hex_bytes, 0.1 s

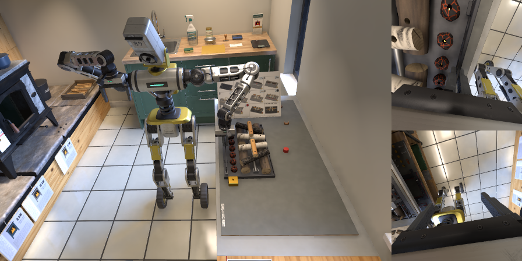R -440 606 1120, 0 100 0, -100 0 6, 110. L 85 975 1160, 0 100 2, -100 0 6, 6. Base. Camera 1037, -5 60 80, 100 9 0

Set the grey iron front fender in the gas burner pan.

80080080080080080000080A808829800800800FFF800800800
